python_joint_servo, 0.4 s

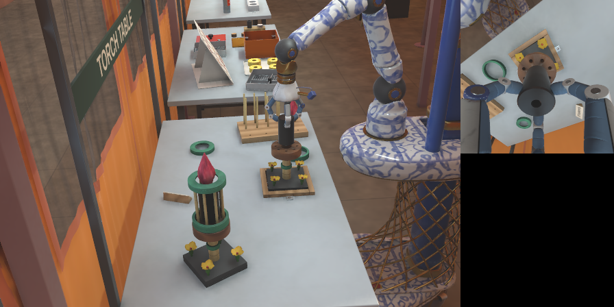R joints -5 11 16 107 -5 62 -6, 444 128 244, 1 -1 -100, 87 49 0, 47, tips 0 -33 135, 26 15 135, -26 17 133. Torso joints 529. Base. Camera 618 1648 985, 1 -87 -49, -100 2 -6
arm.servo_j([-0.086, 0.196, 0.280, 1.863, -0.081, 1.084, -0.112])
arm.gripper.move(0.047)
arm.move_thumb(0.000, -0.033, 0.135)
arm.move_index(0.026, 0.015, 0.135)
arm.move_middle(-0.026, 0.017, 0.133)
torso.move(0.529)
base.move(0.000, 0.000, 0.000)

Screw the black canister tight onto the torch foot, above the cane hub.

arm.servo_j([-0.095, 0.196, 0.276, 1.863, -0.081, 1.086, -0.053])
arm.gripper.move(0.033)
arm.move_thumb(0.000, -0.029, 0.134)
arm.move_index(0.023, 0.014, 0.134)
arm.move_middle(-0.022, 0.014, 0.132)
